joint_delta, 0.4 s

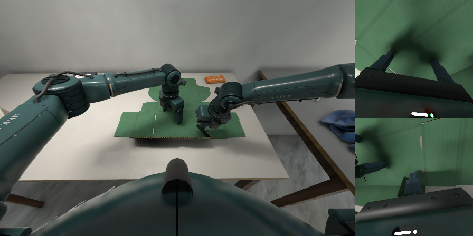R joints 99 38 -118 112 -104 51 -106, 448 -105 36, 23 22 -95, 10 -98 -20, 0. L joints 80 10 -94 67 83 -81 7, 529 25 15, 0 0 -100, -77 -64 0, 99. Torso joints 330. Base. Head 0 49. Camera 105 0 476, 66 0 -75, 0 -100 0

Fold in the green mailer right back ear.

R515537483413612524412500 L489497493492496509495501 T498 B500500500
